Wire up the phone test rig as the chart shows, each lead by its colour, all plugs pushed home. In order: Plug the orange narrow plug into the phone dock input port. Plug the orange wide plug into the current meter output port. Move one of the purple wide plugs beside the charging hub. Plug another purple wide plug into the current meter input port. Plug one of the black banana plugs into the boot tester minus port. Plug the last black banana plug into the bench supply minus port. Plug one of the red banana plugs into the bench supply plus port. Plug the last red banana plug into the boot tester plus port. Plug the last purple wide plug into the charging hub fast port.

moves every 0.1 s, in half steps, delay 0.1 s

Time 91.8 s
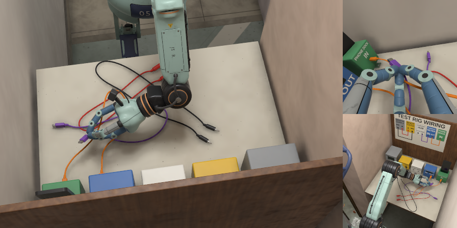C564 R444816388413534465493562578000t500490646i507502647m493503647e489722457

R540504483533468529500
R539504481533468529500
R537504481532470529500
R537508481532470529500
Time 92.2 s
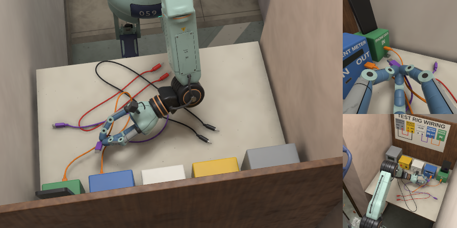C564 R452816384416525452463536585000t500490646i507502647m493503647e493725456

R537512477533468529500
R534512476533468529500
R530518474533468529500
R528522473531470527500t500502499
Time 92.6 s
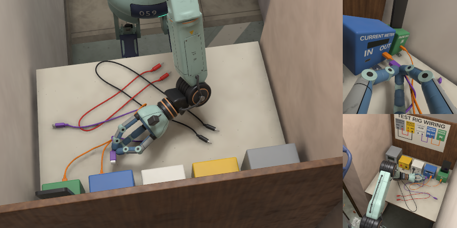C564 R460819378424521439438504579000t500490646i507502647m493503647e495729455

R520520474524476520500i493497496m507497496
R511518480517482513500i494498497m506497497
R502510489509490506500m506498497
R499502496
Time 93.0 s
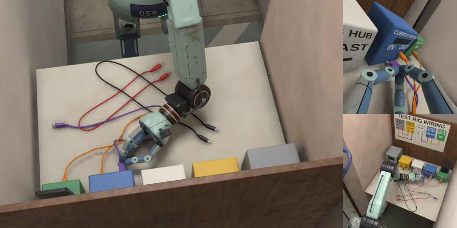C564 R463823374430522432429486569000t500490646i507502647m493503647e495731454

hold
R500500500
hold
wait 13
R503492508494508491500
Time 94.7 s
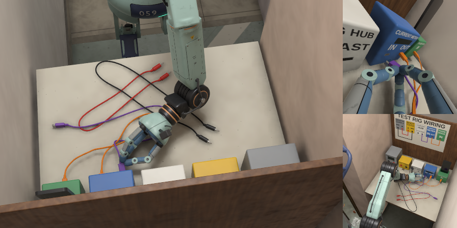C564 R463823373430522432429486569000t500490646i507502647m493503647e495731454

R507484517488516478500
R514482524482522469500
R521484527477526463500
R527488526477528459500
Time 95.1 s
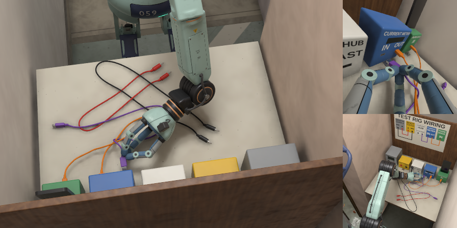C564 R466819378426529440439510579000t500490646i507502647m493503647e497726457

R529490523476530457500
R528494519476528457500
R529496517476528457500
R529500515476530457500
